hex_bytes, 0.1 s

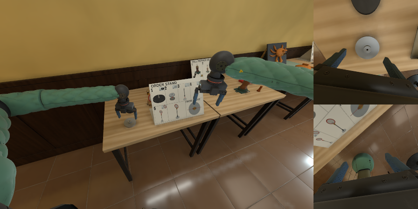R 263 351 436, 0 100 0, 100 0 -10, 110. L -208 545 517, 0 100 -1, 100 0 -10, 110. Camera 618, 0 64 77, 100 0 0

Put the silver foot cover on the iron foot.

8008018008008008000007FC81182B800800800000
